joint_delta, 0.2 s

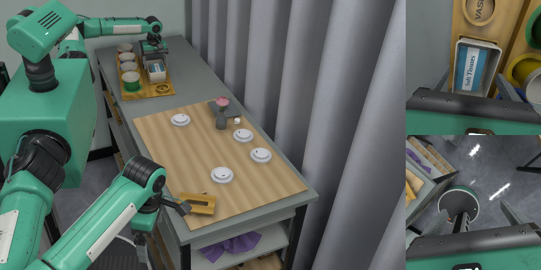R joints 121 85 -102 136 -74 101 -114, 355 -372 260, -1 0 -100, -23 -97 0, 110. L joints 100 107 -108 83 88 -81 -102, 301 805 77, 0 1 -100, -98 -20 0, 96. Torso joints 626. Base. Camera 450 -998 1080, 4 78 -63, 100 -4 1

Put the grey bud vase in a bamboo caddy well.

L510513534541483472563500 B500500500
